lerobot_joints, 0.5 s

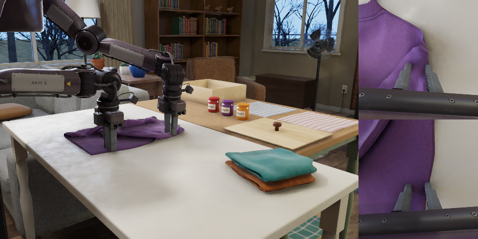R joints -21 7 -24 109 4 -87 -1, 310 -102 16, -1 3 -100, 37 -93 -4, 26. L joints 43 -9 -33 35 -50 -73 100, 538 -7 20, -3 7 -100, 36 -93 -7, 26. Torso joints 808. Base. Camera 223 -1118 367, 29 92 -26, 95 -30 0
{"right_j1.pos": -20.6, "right_j2.pos": 7.0, "right_j3.pos": -23.8, "right_j4.pos": 109.1, "right_j5.pos": 4.2, "right_j6.pos": -87.1, "right_j7.pos": -1.3, "right_grip.pos": 23, "left_j1.pos": 42.5, "left_j2.pos": -9.3, "left_j3.pos": -32.7, "left_j4.pos": 34.7, "left_j5.pos": -50.0, "left_j6.pos": -73.1, "left_j7.pos": 99.6, "left_grip.pos": 24, "t1.pos": 807.6, "forward.pos": 0.0, "left.pos": 0.0, "turn_left.pos": 0.0}

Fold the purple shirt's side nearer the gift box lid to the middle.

{"right_j1.pos": -20.6, "right_j2.pos": 6.9, "right_j3.pos": -23.7, "right_j4.pos": 108.5, "right_j5.pos": 4.3, "right_j6.pos": -86.5, "right_j7.pos": -1.2, "right_grip.pos": 23, "left_j1.pos": 42.9, "left_j2.pos": -9.5, "left_j3.pos": -33.3, "left_j4.pos": 33.5, "left_j5.pos": -48.7, "left_j6.pos": -72.2, "left_j7.pos": 98.7, "left_grip.pos": 24, "t1.pos": 807.4, "forward.pos": 0.0, "left.pos": 0.0, "turn_left.pos": 0.0}
